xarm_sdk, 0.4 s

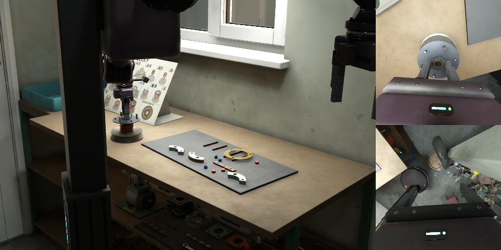R 343 -494 1227, 0 0 -100, 0 -100 0, 110. L 135 633 897, 0 0 -100, -3 -100 0, 38. Base. Camera -236 -1201 1466, 31 90 -31, 94 -33 0
right.set_servo_cartesian([343.3, -494.3, 1227.1, -180.0, 0.1, 0.0])
right.set_gripper_position(850)
left.set_servo_cartesian([135.1, 632.8, 897.3, -180.0, 0.0, -1.9])
left.set_gripper_position(292)
base.move(0.0, 0.0, 0.0)

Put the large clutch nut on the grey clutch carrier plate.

right.set_servo_cartesian([343.2, -494.4, 1227.1, -180.0, 0.1, 0.0])
left.set_servo_cartesian([135.4, 634.4, 896.7, -180.0, 0.0, -55.5])
left.set_gripper_position(215)
base.move(0.0, -0.1, 0.0)
